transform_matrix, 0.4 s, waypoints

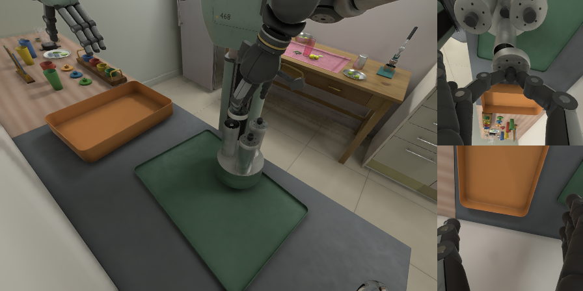R 436 -389 337, 0 0 -100, 0 100 0, 126, tips 0 -75 145, 23 74 147, 0 74 147, -23 74 147. L 430 103 284, -5 -25 -97, 97 -24 1, 11, tips 0 16 144, 23 -85 142, 0 -13 145, -23 -78 145. Base. Camera 852 188 560, -67 -21 -71, -36 93 7
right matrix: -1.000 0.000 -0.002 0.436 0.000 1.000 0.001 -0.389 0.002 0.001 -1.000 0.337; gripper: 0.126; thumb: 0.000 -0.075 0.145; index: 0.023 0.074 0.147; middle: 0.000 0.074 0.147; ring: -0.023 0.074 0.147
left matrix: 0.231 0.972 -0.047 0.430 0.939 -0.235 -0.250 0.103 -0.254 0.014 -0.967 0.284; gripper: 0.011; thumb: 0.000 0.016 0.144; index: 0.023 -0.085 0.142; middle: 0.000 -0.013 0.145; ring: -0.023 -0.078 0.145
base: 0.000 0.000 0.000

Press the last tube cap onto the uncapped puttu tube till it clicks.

right matrix: -1.000 0.000 -0.001 0.436 0.000 1.000 0.001 -0.388 0.001 0.001 -1.000 0.337
left matrix: 0.172 0.984 -0.038 0.417 0.950 -0.176 -0.258 0.089 -0.261 0.008 -0.965 0.254; gripper: 0.000; thumb: 0.000 0.001 0.138; index: 0.023 -0.088 0.140; middle: 0.000 0.009 0.135
